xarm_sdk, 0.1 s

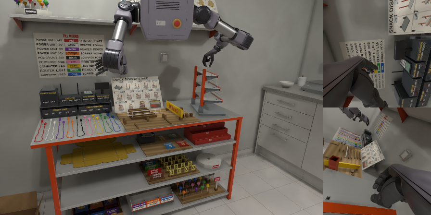R 416 -425 385, -2 0 -100, 36 93 0, 14, tips 14 33 125, 22 61 126, 5 62 125, -11 40 66, -27 37 60. L 235 435 354, 5 86 -51, -98 -6 -21, 96, tips 15 12 123, 26 -105 124, 5 -106 125, -16 -106 122, -40 -102 103. Base. Camera -1299 180 555, 95 -12 -29, -12 -99 2
right.set_servo_cartesian([415.8, -425.4, 384.5, -179.8, -1.2, 159.0])
right.set_gripper_position(122)
right.move_thumb(14.5, 32.7, 124.9)
right.move_index(21.7, 61.4, 125.7)
right.move_middle(5.0, 61.6, 125.5)
right.move_ring(-11.3, 40.0, 66.3)
right.move_little(-27.0, 37.5, 60.0)
left.set_servo_cartesian([235.0, 435.2, 353.8, -157.5, 56.3, -67.2])
left.set_gripper_position(850)
left.move_thumb(15.1, 12.0, 123.1)
left.move_index(25.9, -105.4, 124.4)
left.move_middle(5.0, -106.2, 125.3)
left.move_ring(-16.1, -106.3, 121.7)
left.move_little(-39.7, -102.0, 103.2)
base.move(0.0, 0.0, 0.0)

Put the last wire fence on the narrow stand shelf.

right.set_gripper_position(120)
right.move_thumb(14.6, 32.7, 124.9)
right.move_index(21.3, 61.5, 125.7)
right.move_middle(5.0, 61.7, 125.5)
right.move_ring(-11.3, 39.8, 66.8)
right.move_little(-27.0, 37.5, 60.2)
left.set_servo_cartesian([235.0, 435.5, 353.9, -157.4, 56.3, -67.1])
base.move(-1.9, 8.3, 0.0)
